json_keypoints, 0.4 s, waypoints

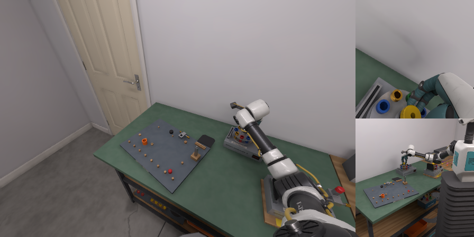R 463 -610 994, 1 1 -100, 54 -84 0, 26, tips 15 26 124, 24 67 125, 6 67 124, -10 41 57, -21 41 52. Base. Head -22 38. Camera 75 -39 1524, 72 -29 -62, -38 -93 0
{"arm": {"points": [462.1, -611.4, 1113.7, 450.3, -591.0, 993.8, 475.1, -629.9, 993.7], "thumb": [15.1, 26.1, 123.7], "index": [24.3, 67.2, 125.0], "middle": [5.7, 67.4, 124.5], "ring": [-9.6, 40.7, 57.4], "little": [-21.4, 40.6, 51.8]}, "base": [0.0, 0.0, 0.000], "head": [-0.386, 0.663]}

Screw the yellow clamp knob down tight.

{"arm": {"points": [463.4, -611.1, 1114.5, 467.6, -595.4, 994.6, 458.4, -625.7, 994.5], "thumb": [17.2, 43.9, 118.6], "index": [22.4, 56.9, 122.1], "middle": [5.9, 58.5, 121.4], "ring": [-10.6, 41.8, 56.3], "little": [-21.4, 41.6, 50.8]}}
